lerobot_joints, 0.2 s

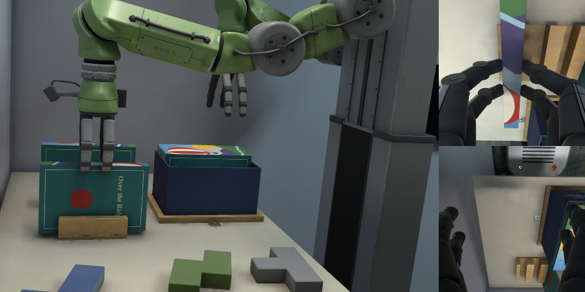R joints -4 -68 48 131 121 146 33, 201 -190 205, 0 0 -100, -4 100 0, 126, tips 18 -74 147, 18 74 147, -18 74 147, -18 -74 147. L joints -7 2 49 51 135 126 -128, 540 139 134, 0 0 -100, -1 -100 0, 17, tips 19 17 146, 18 -17 146, -18 -16 146, -18 17 146. Torso joints 825. Camera 617 1116 372, -29 -94 -19, -96 28 9
{"right_j1.pos": -3.6, "right_j2.pos": -67.6, "right_j3.pos": 48.4, "right_j4.pos": 131.1, "right_j5.pos": 121.4, "right_j6.pos": 146.2, "right_j7.pos": 32.9, "right_grip.pos": 100, "right_thumb_x.pos": 18.4, "right_thumb_y.pos": -73.8, "right_thumb_z.pos": 146.7, "right_index_x.pos": 18.4, "right_index_y.pos": 73.6, "right_index_z.pos": 146.7, "right_middle_x.pos": -18.4, "right_middle_y.pos": 73.6, "right_middle_z.pos": 146.7, "right_ring_x.pos": -18.4, "right_ring_y.pos": -73.6, "right_ring_z.pos": 146.7, "left_j1.pos": -7.4, "left_j2.pos": 1.6, "left_j3.pos": 48.5, "left_j4.pos": 50.9, "left_j5.pos": 135.0, "left_j6.pos": 126.4, "left_j7.pos": -127.9, "left_grip.pos": 14, "left_thumb_x.pos": 18.7, "left_thumb_y.pos": 16.6, "left_thumb_z.pos": 145.7, "left_index_x.pos": 18.4, "left_index_y.pos": -16.7, "left_index_z.pos": 145.9, "left_middle_x.pos": -18.4, "left_middle_y.pos": -16.2, "left_middle_z.pos": 145.8, "left_ring_x.pos": -18.4, "left_ring_y.pos": 17.1, "left_ring_z.pos": 145.5, "t1.pos": 824.7}

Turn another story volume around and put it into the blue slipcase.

{"right_j1.pos": -3.6, "right_j2.pos": -67.6, "right_j3.pos": 48.2, "right_j4.pos": 131.2, "right_j5.pos": 121.5, "right_j6.pos": 146.0, "right_j7.pos": 33.0, "right_grip.pos": 100, "right_thumb_x.pos": 18.4, "right_thumb_y.pos": -73.8, "right_thumb_z.pos": 146.7, "right_index_x.pos": 18.4, "right_index_y.pos": 73.6, "right_index_z.pos": 146.7, "right_middle_x.pos": -18.4, "right_middle_y.pos": 73.6, "right_middle_z.pos": 146.7, "right_ring_x.pos": -18.4, "right_ring_y.pos": -73.6, "right_ring_z.pos": 146.7, "left_j1.pos": -7.4, "left_j2.pos": 0.8, "left_j3.pos": 51.4, "left_j4.pos": 50.9, "left_j5.pos": 133.0, "left_j6.pos": 129.7, "left_j7.pos": -129.9, "left_grip.pos": 2, "left_thumb_x.pos": 18.6, "left_thumb_y.pos": -9.4, "left_thumb_z.pos": 132.0, "left_index_x.pos": 18.4, "left_index_y.pos": 20.6, "left_index_z.pos": 124.1, "left_middle_x.pos": -18.4, "left_middle_y.pos": 20.9, "left_middle_z.pos": 124.1, "left_ring_x.pos": -18.4, "left_ring_y.pos": -19.0, "left_ring_z.pos": 124.1, "t1.pos": 824.9}
